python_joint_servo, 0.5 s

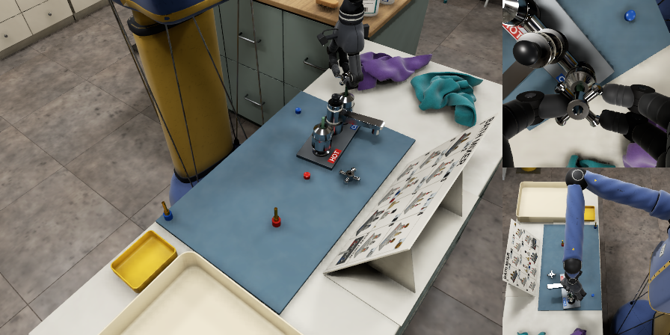R joints 100 9 -112 113 -68 1 40, 588 110 166, 0 1 -100, -89 46 0, 31, tips 0 -28 158, 15 25 160, -15 25 160. Torso joints 853. Camera 1189 -670 885, -55 39 -74, 64 76 -7
arm.servo_j([1.753, 0.150, -1.948, 1.976, -1.178, 0.023, 0.705])
arm.gripper.move(0.031)
arm.move_thumb(0.000, -0.028, 0.158)
arm.move_index(0.015, 0.025, 0.160)
arm.move_middle(-0.015, 0.025, 0.160)
torso.move(0.853)

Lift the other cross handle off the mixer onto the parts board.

arm.servo_j([1.754, 0.262, -1.979, 2.145, -1.174, -0.046, 0.746])
arm.gripper.move(0.016)
arm.move_thumb(0.000, -0.022, 0.156)
arm.move_index(0.015, 0.019, 0.158)
arm.move_middle(-0.015, 0.018, 0.158)
torso.move(0.855)
